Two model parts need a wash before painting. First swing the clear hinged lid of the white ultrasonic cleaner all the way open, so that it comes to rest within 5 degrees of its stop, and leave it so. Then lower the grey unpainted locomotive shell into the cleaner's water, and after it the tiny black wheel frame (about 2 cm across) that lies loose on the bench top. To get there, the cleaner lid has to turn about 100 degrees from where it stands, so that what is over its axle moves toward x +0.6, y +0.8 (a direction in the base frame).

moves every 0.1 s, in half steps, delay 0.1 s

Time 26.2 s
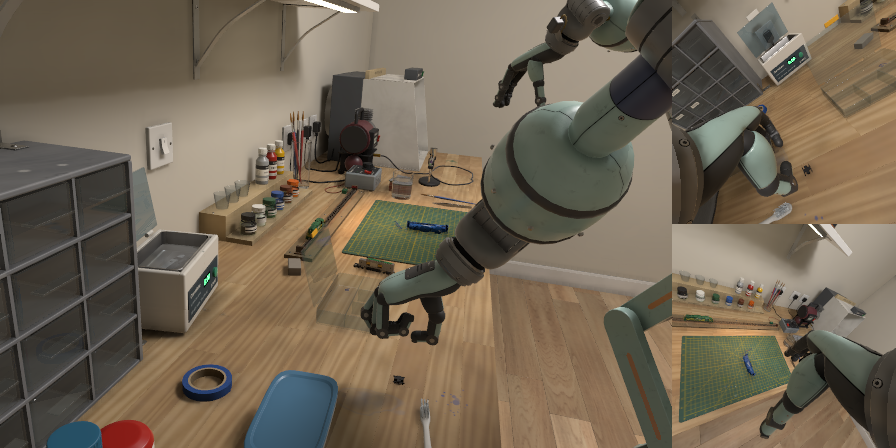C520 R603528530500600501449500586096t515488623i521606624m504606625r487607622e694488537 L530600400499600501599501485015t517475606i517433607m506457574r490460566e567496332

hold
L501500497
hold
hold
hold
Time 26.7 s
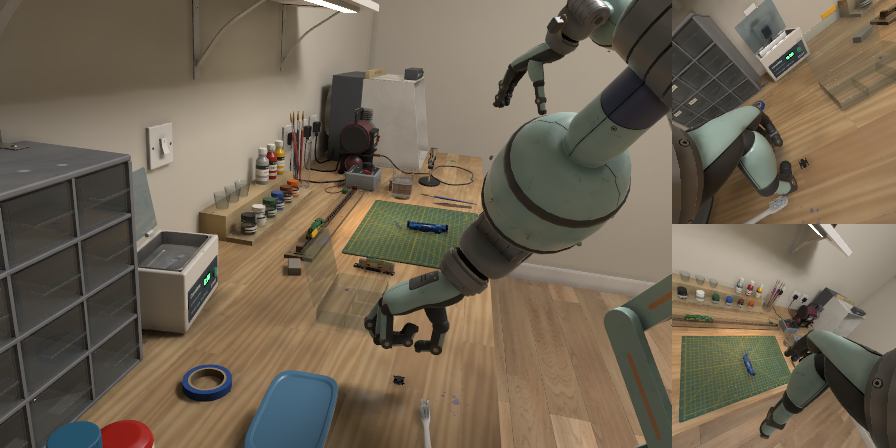C520 R603528530500600501449500586096t515488623i521606624m504606625r487607622e694488537 L531602399500600500599500485015t517474606i517432607m507457574r490460566e566497333

hold
L500500496
hold
hold
L502500495
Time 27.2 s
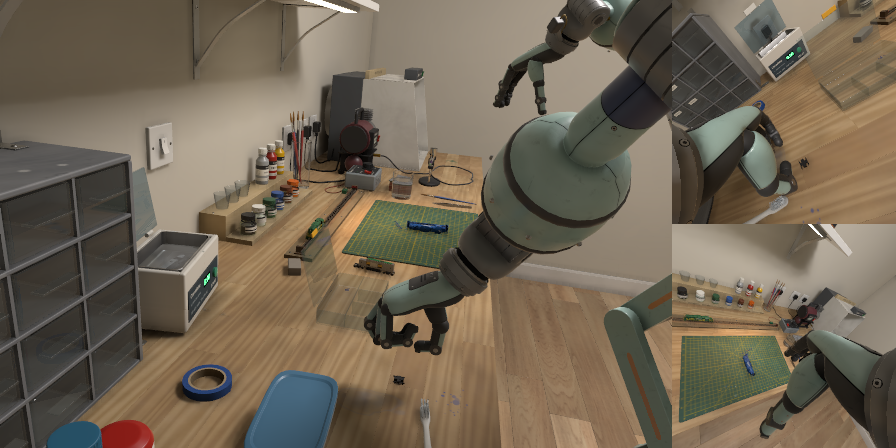C520 R603528530500600501449500586096t515488623i521606624m504606625r487607622e694488537 L531602399500600500599500485015t517474606i517432607m507457574r490460566e566497333

hold
hold
L501518502
L502536506
L503546507
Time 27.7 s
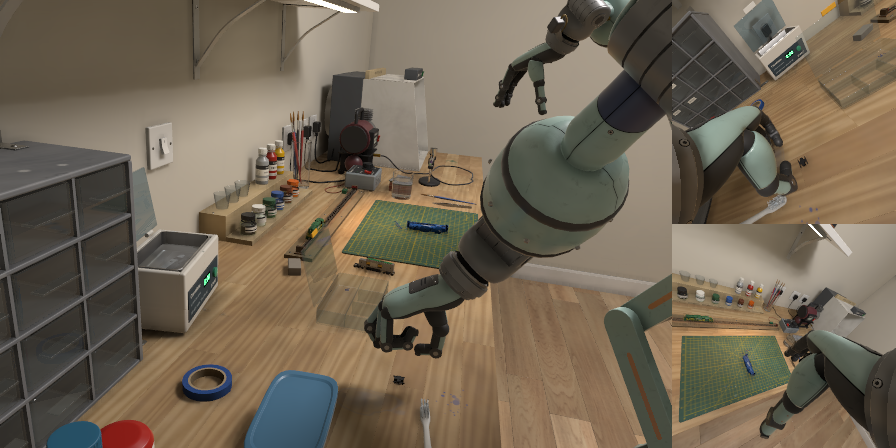C520 R603528530500600501449500586096t515488623i521606624m504606625r487607622e694488537 L531605399500600500599500485015t517474606i517432607m507457574r490460566e565498333

L503544507502500499500
L503540503
L504532498
L503524497
L501516497
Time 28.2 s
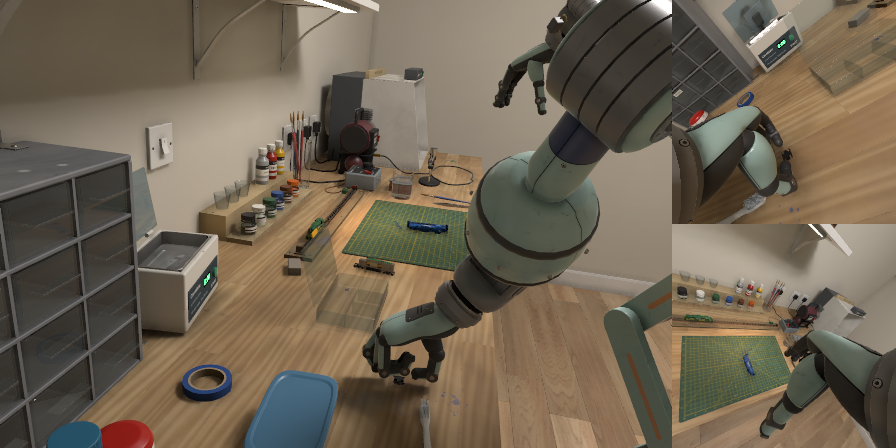C520 R603528530500600501449500586096t515488623i521606624m504606625r487607622e694488537 L532615401500600501599500485015t517474606i517432607m507457574r490460566e558505339

hold
L501502497
hold
hold
L501502497
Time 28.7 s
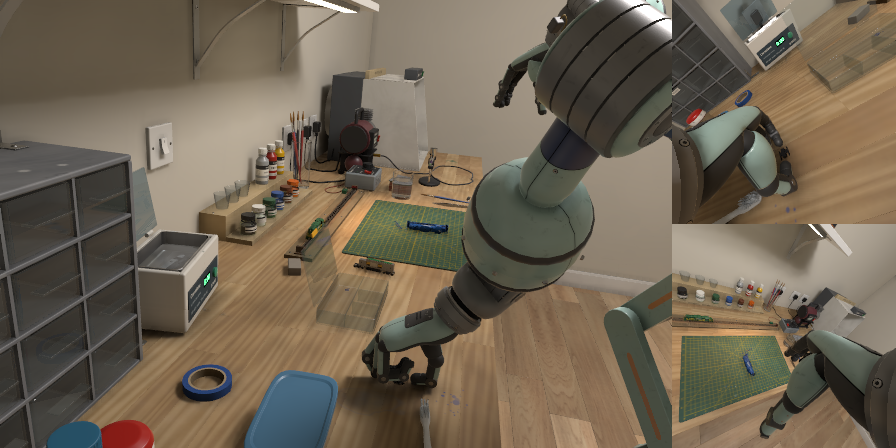C520 R603528531500600501449500586096t515488623i521606624m504606625r487607622e694488537 L531617401500600501599500485015t517474606i517432607m507457574r490460566e556506340

L501504497
hold
Li500499501
hold
hold
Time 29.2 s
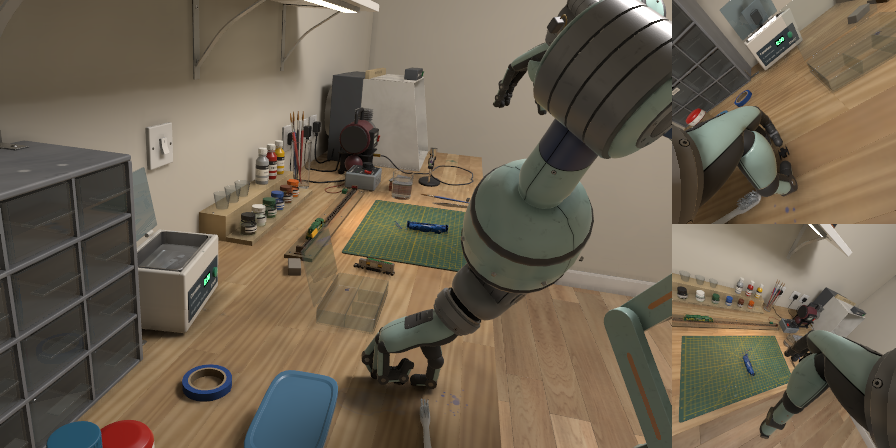C520 R603528530500600501449500586096t515488623i521606624m504606625r487607622e694488537 L531617401500600501599500485015t517474606i517432607m507457574r490460566e556506340

Lt500497501i500503501
Lt500495501i500504501
Li500505500
Li500505500
Li501505500
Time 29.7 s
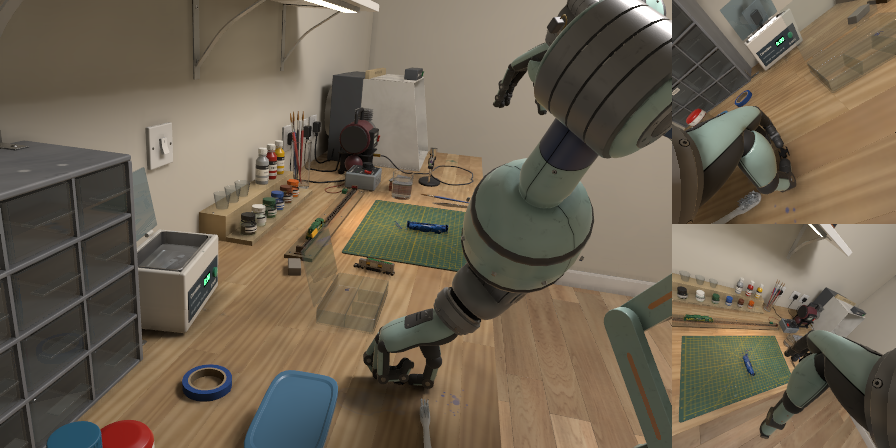C520 R603528531500600501449500586096t515488623i521606624m504606625r487607622e694488537 L531617401500600501599500485008t517470607i518437608m507457574r490460566e556506340

Lt500498499i500505500
Lt500497499i500505500
Lt500500499i500501500
Lt501498498i501502498m500500497r500500497
hold
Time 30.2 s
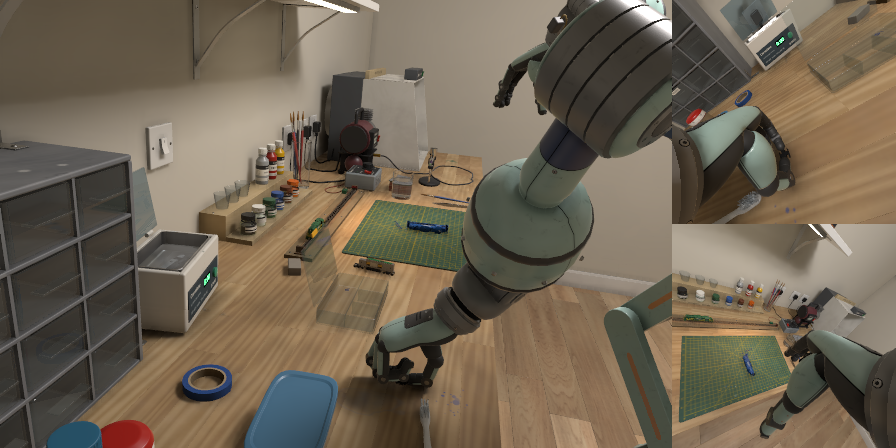C520 R603528531500600501449500586096t515488623i521606624m504606625r487607622e694488537 L531617401500600501599500485006t517469606i518441608m507457574r490460566e556506340

L501498497t501496499i501504499m500500497r500500497
L501488497m500500497r500500497
L499474498m500500497r500500497
L499458498i500504498m500500497r500500497
L494440501496506502500
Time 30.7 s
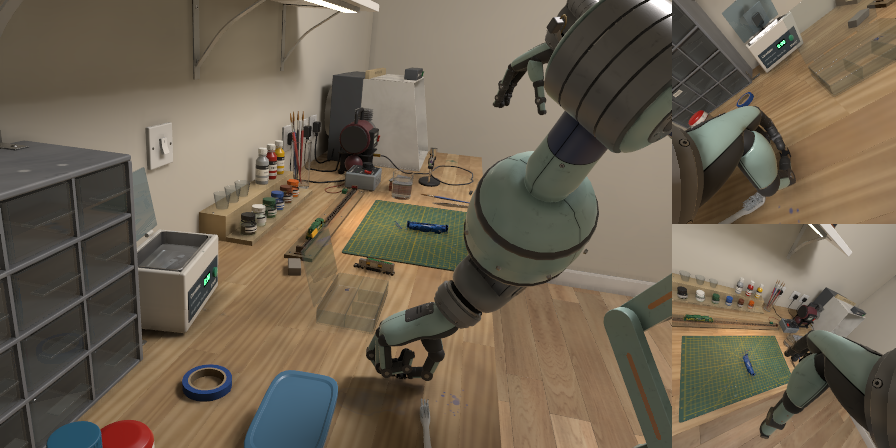C520 R603528531500600501449500586096t515488623i521606624m504606625r487607622e694488537 L531613401500600501599500485004t518468607i519440608m507456569r490460561e557505339

L484424504493518505500m500500497r500499498
L473412507492528508500e528464484
L467408510492532508500e526460489
L462410514491534508500t499497498m500499498r500499499e513456501
L459420515491536508500e501460513
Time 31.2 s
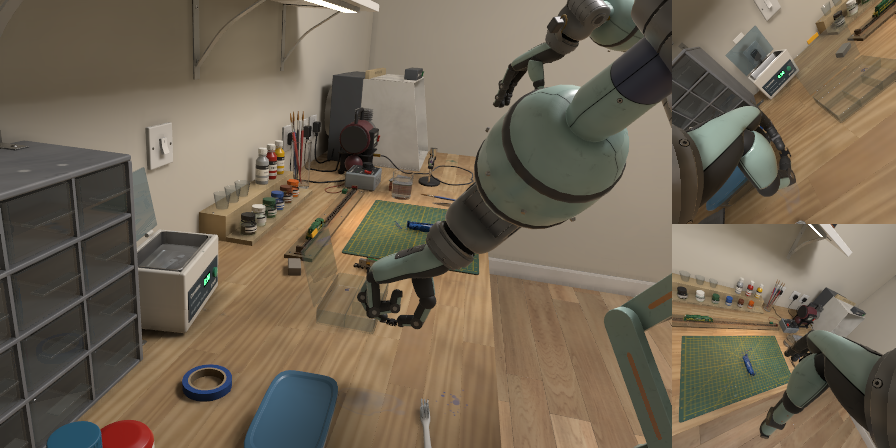C520 R603528530500600501449500586096t515488623i521606624m504606625r487607622e693488537 L525592403495600495594503466005t518468607i518440608m507456566r490459559e568494332

L452432520491536510500
L446444525491536510500
L439456530491536508500
L434470534491536508500
L430480539491536508500
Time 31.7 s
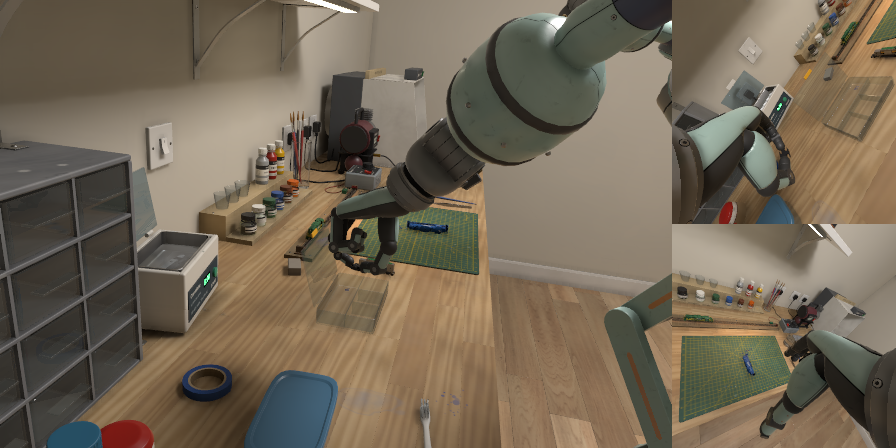C520 R603528530500600501449500586096t515488623i521606624m504606625r487607622e694488537 L511577410485598489578505437005t518468607i518440608m507455564r490458558e569482335

L424488541491536510500
L422494542491536510500
L422496542491536510500e433516568
L427496542491534510500e437516570
L432496540491530510500e444524563
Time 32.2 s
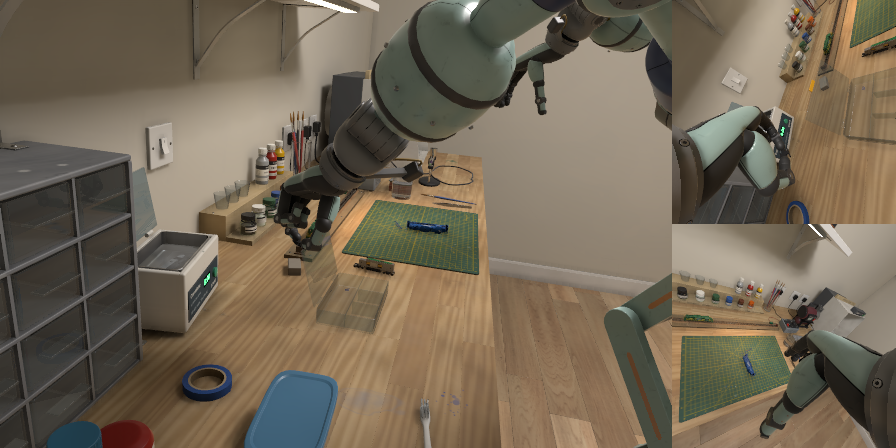C520 R603528530500600501449500586096t515488623i521606624m504606625r487607622e694488537 L490574422474596488553504415005t518468607i518440608m507455564r490458558e557480348

L439498535492528508500e449534554
L443496529492526508500e454548541
L446494525492524508500e460580517
L446496525492526508500t500498499i501505497e463616500
L441496530492530508500e462642508
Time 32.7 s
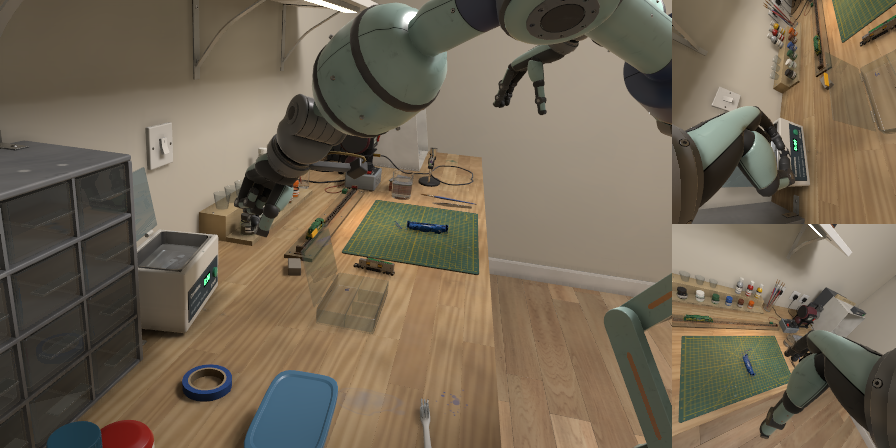C520 R603528531500600501449500586096t515488623i521606624m504606625r487607622e694488537 L474573431465593488532500405005t518468607i518440608m507455564r490458558e547486358

L433496531491532508500
L428504524491530508500
L425514517492526508500
L429526513494524507500
L435532510494520507500
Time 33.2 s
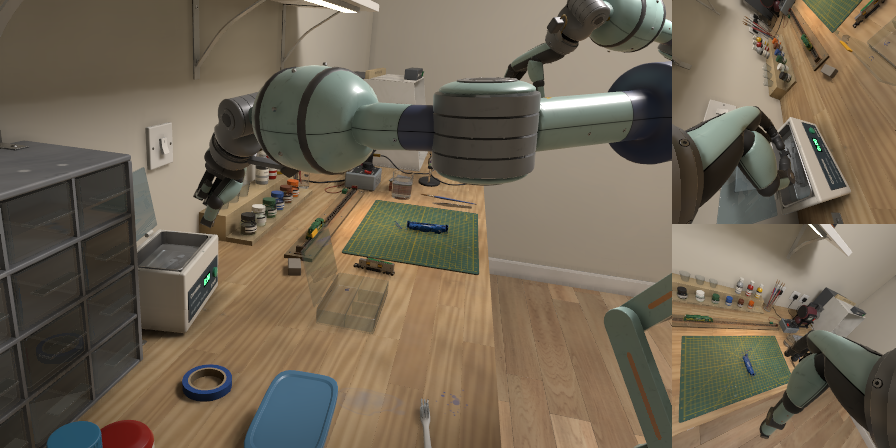C520 R603529531500600501449500586096t515488623i521606624m504606625r487607622e694488537 L454575439458590492507494400005t518468607i518440608m507455564r490458558e540520365

L447530509494516507500
L458522505496512506500
L477510501498508505500
hold
hold
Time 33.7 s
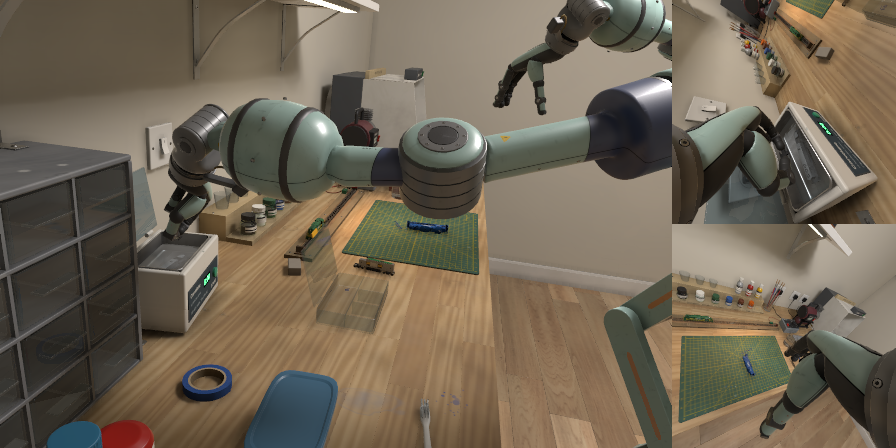C520 R603529531500600500449500586096t515488623i521606624m504606625r487607622e694488537 L442582442454589495494492401005t518468607i518440608m507455564r490458558e536535387

hold
hold
hold
hold
hold
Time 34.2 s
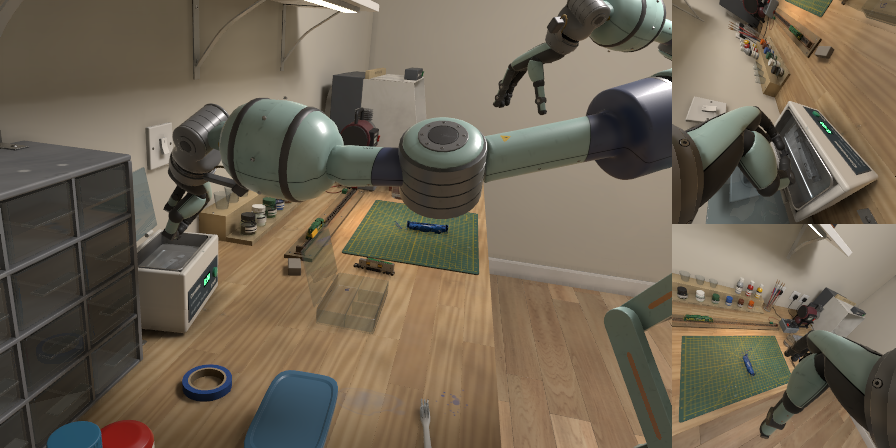C520 R603528531500600501449500586096t515488623i521606624m504606625r487607622e694488537 L442581442454589495494491401005t518468607i518440608m507455564r490458558e536535387

hold
L509496496
hold
hold
hold
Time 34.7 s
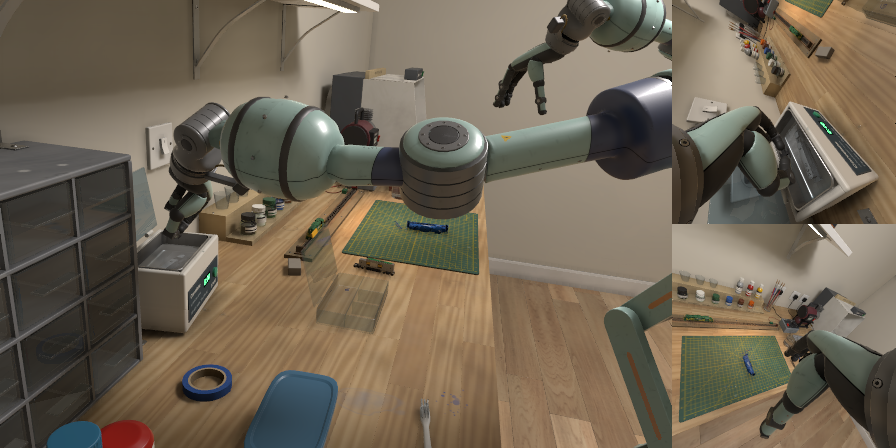C520 R603528530500600501449500586096t515488623i521606624m504606625r487607622e694488537 L442581442454588495494491401005t518468607i518440608m507455564r490458558e536535386

L504524494
L504546494
L507556495
L507550495
L508542494
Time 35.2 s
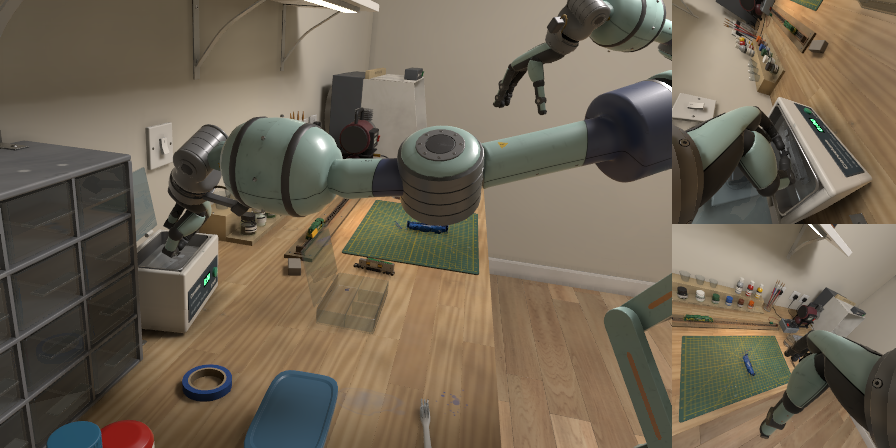C520 R603528530500600501449500586096t515488623i521606624m504606625r487607622e694488537 L442590442454589495495492401005t518468607i518440608m507455564r490458558e536537389

L511534495
L510518493
Lt500496498i501505498
hold
L509498496
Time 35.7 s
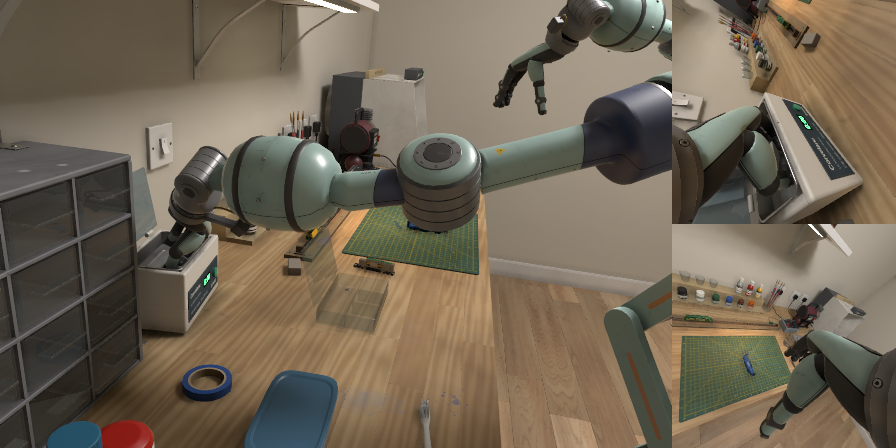C520 R603528530500600501449500586096t515488623i521606624m504606625r487607622e694488537 L442596441454588495495492401005t518468607i518440608m507455564r490458558e537540392

hold
Lt500499499i500502499m500500502r500500501
L509498496500500500500t500503501i500496500m500500506r500501505
Lt499506501i499492500r500501506
Lt499507501i499491500m500500506r500501506
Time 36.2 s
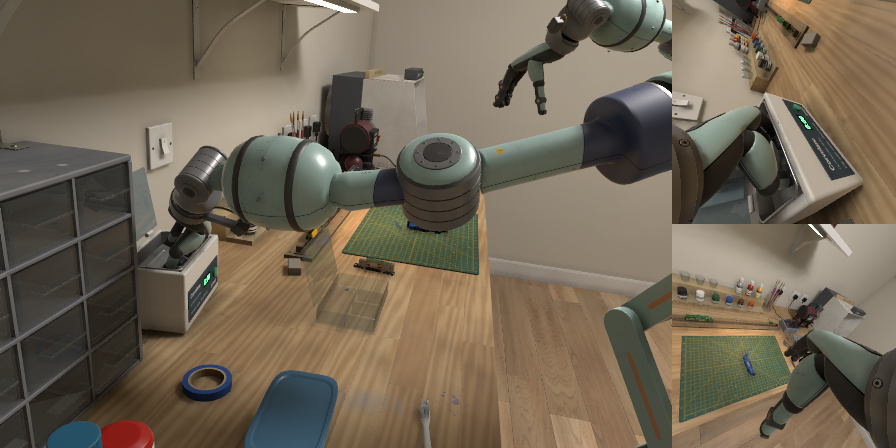C520 R603528530500600501449500586096t515488623i521606624m504606625r487607622e694488537 L442596442454589495494491401007t518469607i518439608m507456568r490459561e537540392

Li499495500m500501505r500501504
Lt500501499
hold
L508494494
L508476494
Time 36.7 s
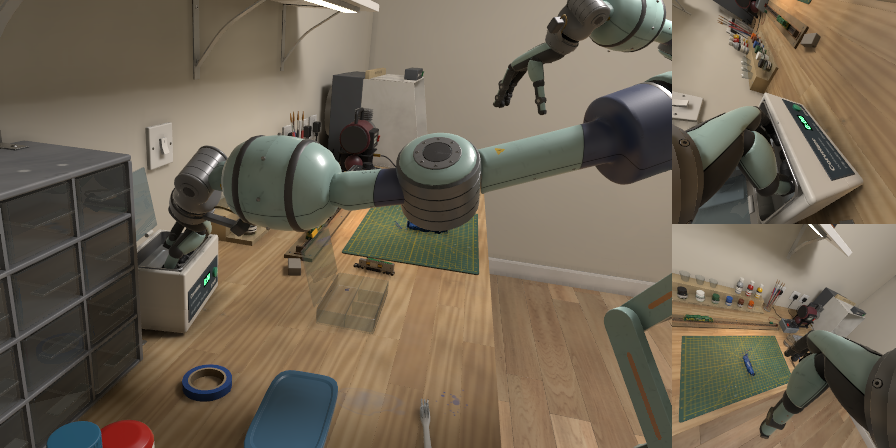C520 R603528530500600501449500586096t515488623i521606624m504606625r487607622e694488537 L442596442454589495494491401015t517475607i517432608m507457574r490460566e537540392

L507456497
L507438497
L508430494
L515424494
L523422492
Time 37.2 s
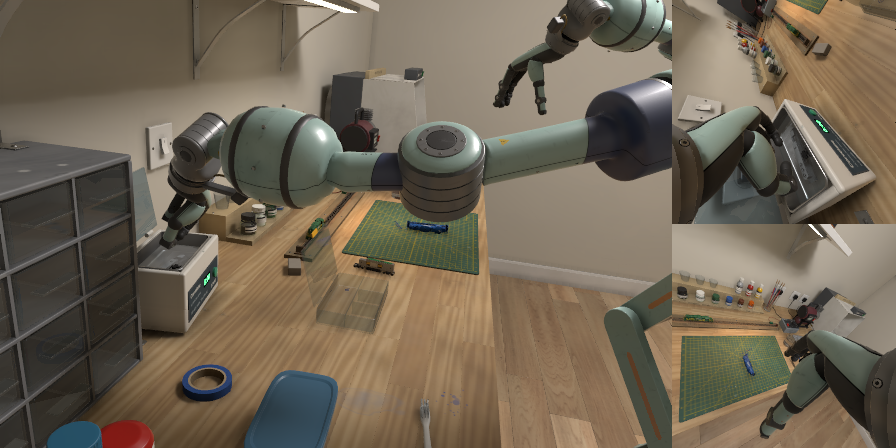C520 R603528530500600501449500586096t515488623i521606624m504606625r487607622e694488537 L442582442454588495494491401015t517474607i517432608m507457574r490460566e536536388

L538424492501500502500
L553434491
L552450489
L541466489
L525486492
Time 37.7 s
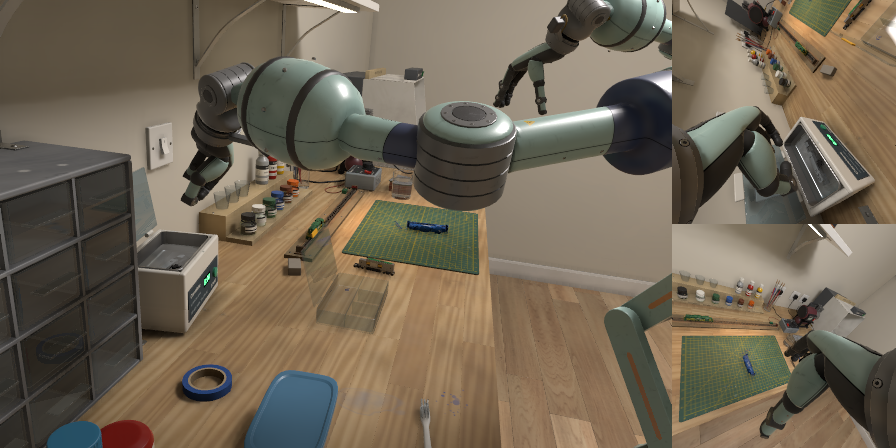C520 R603528530500600501449500586096t515488623i521606624m504606625r487607622e694488537 L451566441453588494494491401015t517474607i517432608m507457574r490460566e538528373

hold
hold
L505500491
hold
hold
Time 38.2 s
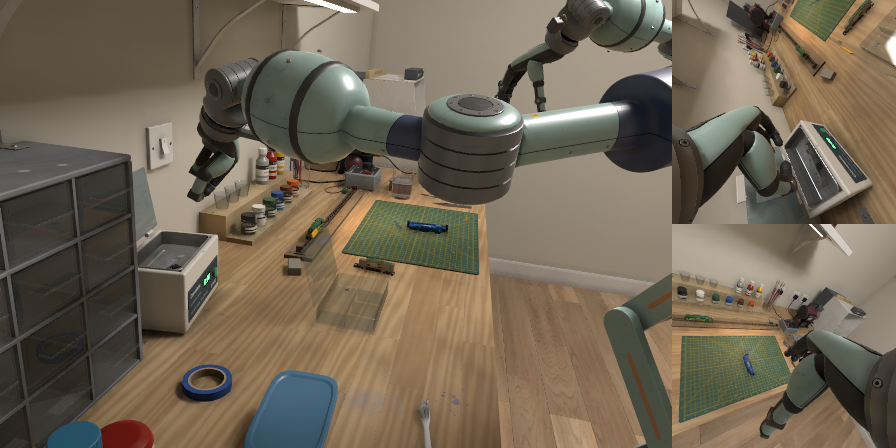C520 R603529531500600500449500586096t515488623i521606624m504606625r487607622e694488537 L453564441453588495494491401015t517474607i517432608m507457574r490460566e538526370

hold
hold
hold
hold
hold
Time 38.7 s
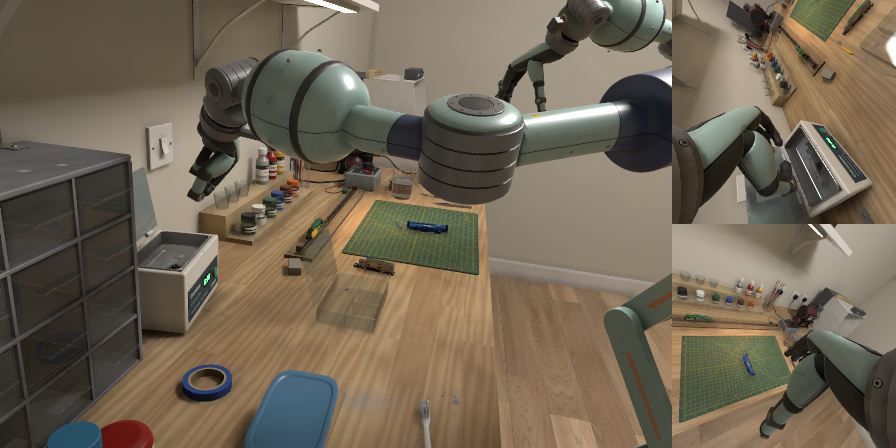C520 R603528531500600501449500586096t515488623i521606624m504606625r487607622e694488537 L453564441453588495494491401015t517474607i517432608m507457574r490460566e538526370

hold
hold
hold
hold
hold
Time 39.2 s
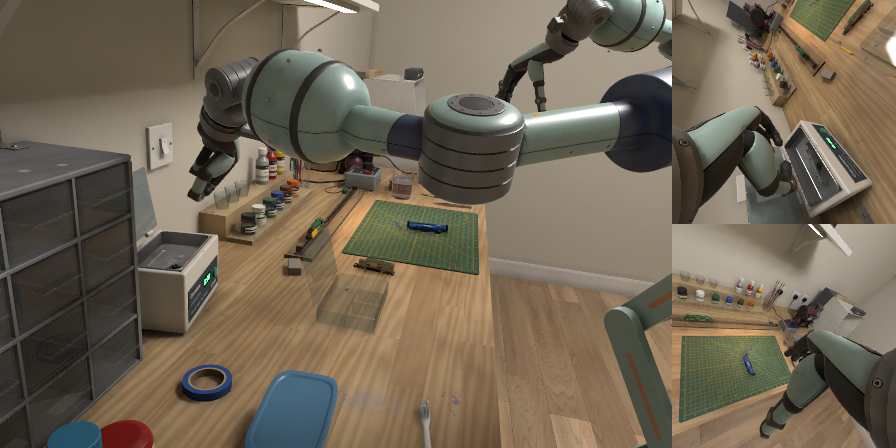C520 R603528530500600501449500586096t515488623i521606624m504606625r487607622e694488537 L453564441453588495494491401015t517474607i517432608m507457574r490460566e538526370

hold
hold
hold
hold
hold
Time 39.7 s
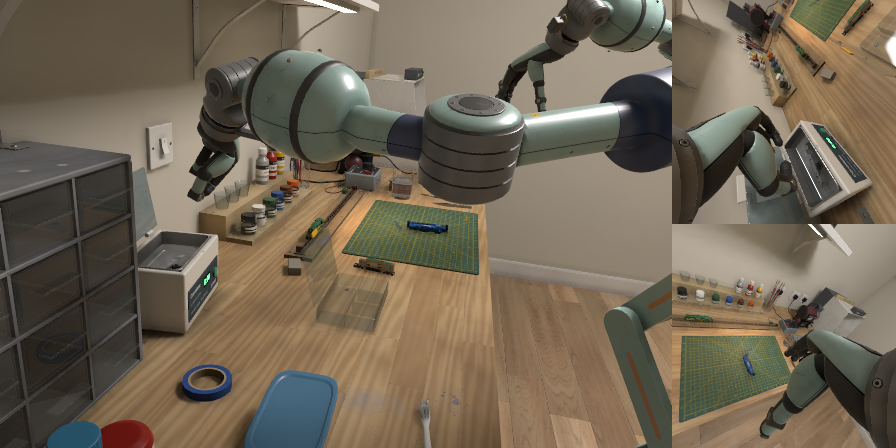C520 R603528530500600501449500586096t515488623i521606624m504606625r487607622e694488537 L453564441453588495494491401015t517474607i517432608m507457574r490460566e538526370

done
